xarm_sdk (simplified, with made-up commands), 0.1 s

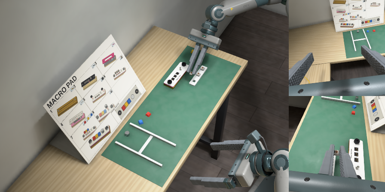R 469 -449 69, 45 59 -67, 80 -60 0, 14. L 533 153 321, 69 -43 -58, -57 -82 -7, 128. Base. Camera 721 806 1423, -2 -64 -76, -100 8 -4
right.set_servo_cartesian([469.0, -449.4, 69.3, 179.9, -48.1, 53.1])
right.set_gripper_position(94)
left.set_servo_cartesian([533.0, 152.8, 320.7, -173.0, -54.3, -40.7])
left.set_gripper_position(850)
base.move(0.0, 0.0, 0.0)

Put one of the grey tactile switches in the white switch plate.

right.set_servo_cartesian([524.2, -456.5, 77.3, 180.1, -48.3, 52.6])
right.set_gripper_position(3)
left.set_servo_cartesian([534.0, 152.6, 320.2, -173.0, -54.3, -40.7])
base.move(-0.1, 0.0, 0.0)
